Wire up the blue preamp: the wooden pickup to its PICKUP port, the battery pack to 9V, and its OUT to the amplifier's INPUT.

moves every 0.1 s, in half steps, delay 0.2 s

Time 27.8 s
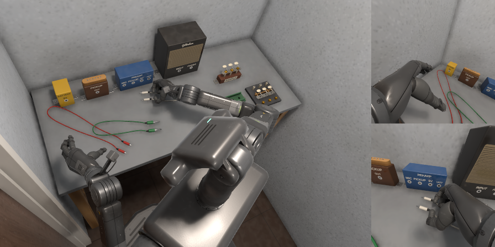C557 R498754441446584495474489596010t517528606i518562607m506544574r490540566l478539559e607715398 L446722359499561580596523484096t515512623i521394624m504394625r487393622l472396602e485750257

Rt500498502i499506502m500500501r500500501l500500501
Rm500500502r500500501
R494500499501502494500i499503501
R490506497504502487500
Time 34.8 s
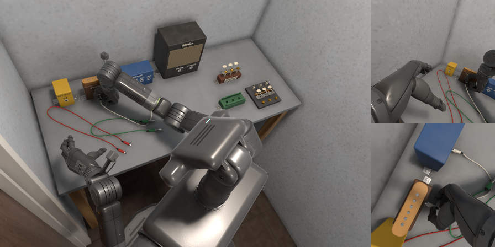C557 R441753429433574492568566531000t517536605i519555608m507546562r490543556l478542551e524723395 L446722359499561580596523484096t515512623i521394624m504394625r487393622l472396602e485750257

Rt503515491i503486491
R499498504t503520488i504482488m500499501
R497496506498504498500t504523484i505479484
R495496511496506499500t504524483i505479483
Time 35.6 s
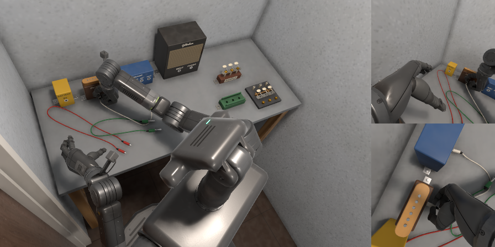C557 R440753430433574492570566528000t518537606i519555608m507545563r490543556l478542551e523722395 L446722358499560580596523484096t515512623i521394624m504394625r487393622l472396602e485750257

R493498521498506500500
R491498521498504500500
Rt506523483i506476480
R492496519
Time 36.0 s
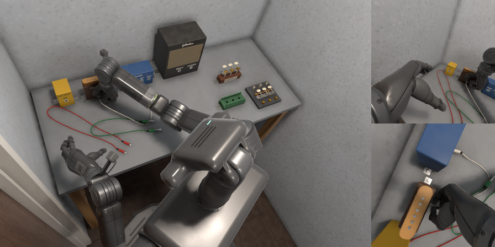C557 R440753431434574491571566525000t515538606i518555609m507545563r490543556l478542551e521720395 L446722358499560580596523484096t515512623i521394624m504394625r487393622l472396602e485750257

R496496515500502502500
hold
hold
R499496504500500500500
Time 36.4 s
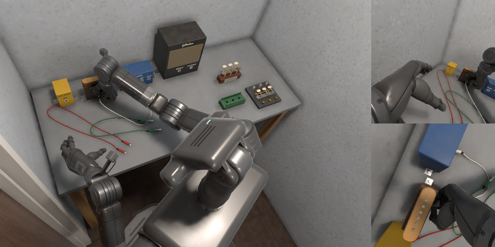C557 R439753432434574491571566523000t514538606i519555609m507545563r490543556l478542551e520719395 L446722358499560580596523484096t515512623i521394624m504394625r487393622l472396602e485750257

R500498498
R499498496
Rt505518488i505481486
Rt501507496i501493496
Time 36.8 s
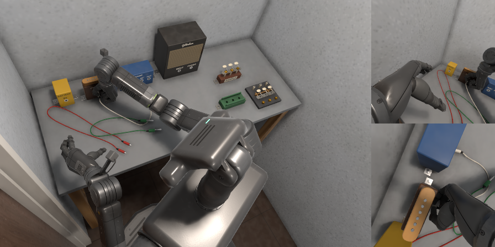C557 R439753432433574492571566523000t515537606i519555609m507545563r490543556l478542551e520720395 L446722359499561580596523484096t515512623i521394624m504394625r487393622l472396602e485750258

Rt499500500i500501500
Rt499499500
Rt500498500i500502500
Rt500497500i500502500
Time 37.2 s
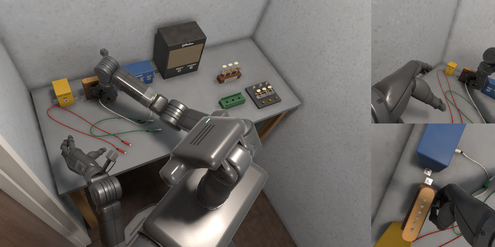C557 R439753432433574492571567523000t514537606i518557609m507545563r490543556l478542551e520720395 L446722359499561580596523484096t515512623i521394624m504394625r487393622l472396602e485750258

R500498498t501494500i500506499m500500502r500499502l500499501
Rt502493501i499508499m500499506l501497503
Rt502496500i499505499m500498507r500500505l501497506
Rt502499500m500499507r500499504l501499504
R504496497m500500505r500499506l500500502
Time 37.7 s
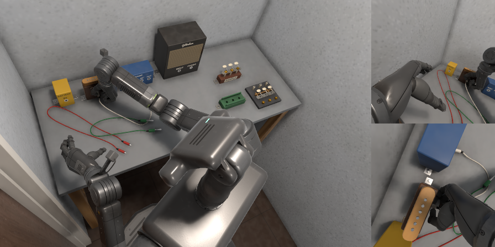C557 R439753432433574492571567523008t515530606i518563608m507544566r490542557l478541552e520720395 L446722359499561580596523484096t515512623i521394624m504394625r487393622l472396602e485750257

R513484494502502500500l500500502
R527470488504504501500r500499503
R537454473510510503500m499501501r500500502
R543448462519514504500i500499500l501500502
